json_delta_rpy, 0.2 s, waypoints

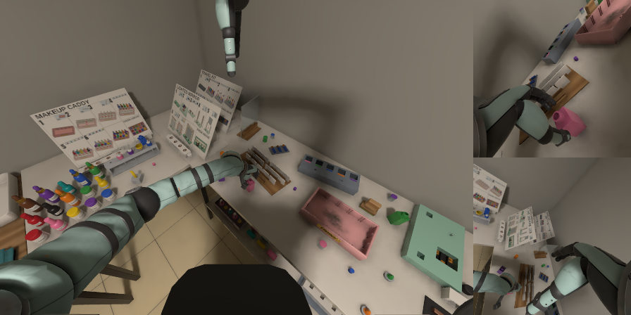R 405 8 586, 0 0 -100, 100 0 0, 81, tips 13 -10 103, 20 89 104, 5 90 105. L 505 -61 75, 1 0 -100, -65 76 0, 49, tips 13 -9 104, 20 -70 105, 5 -71 105. Base. Head 0 45. Camera 95 0 672, 68 0 -74, 0 -100 0

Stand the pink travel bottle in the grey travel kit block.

{"right": {"position": {"x": 0.0, "y": -0.1, "z": 0.0}, "thumb": {"thumb_x": -0.1, "thumb_y": 0.0, "thumb_z": 0.0}, "index": {"index_x": 0.1, "index_y": 0.1, "index_z": 0.0}, "middle": {"middle_x": 0.1, "middle_y": 0.0, "middle_z": 0.0}}, "left": {"position": {"x": 0.1, "y": -0.1, "z": -19.6}, "rotation": {"roll": -0.1, "pitch": 0.0, "yaw": 0.0}, "grip": 0.62, "thumb": {"thumb_x": 0.2, "thumb_y": 0.9, "thumb_z": 0.0}, "middle": {"middle_x": 0.0, "middle_y": -0.2, "middle_z": 0.0}}, "base": {"forward": 0.1, "left": 0.0, "turn_left": 0.0}}
